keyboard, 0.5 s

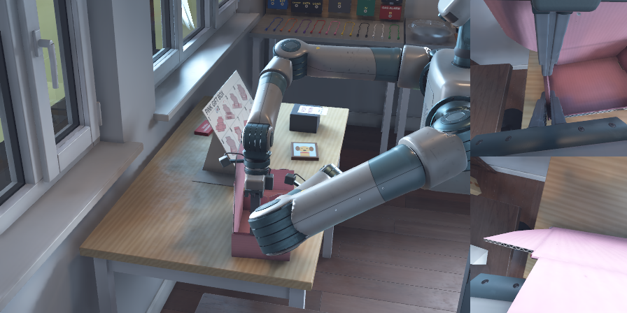R 57 911 1407, -1 99 -14, 13 14 98, 0. L 107 960 1394, -54 84 7, 13 0 99, 9. Base. Camera 1000, 0 44 90, 100 0 0

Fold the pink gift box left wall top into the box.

R> f10 z2 L> w1 x1
